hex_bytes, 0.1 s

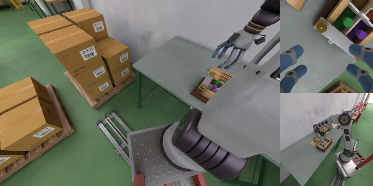R 443 328 432, -12 99 1, -7 0 -100, 71, tips 19 -43 146, 18 44 147, -18 42 147, -18 -42 147. Base. Camera 519, 0 83 56, 100 0 0

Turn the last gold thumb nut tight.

7CD8207728008008007228008008008007F3800800800800800800800800800800
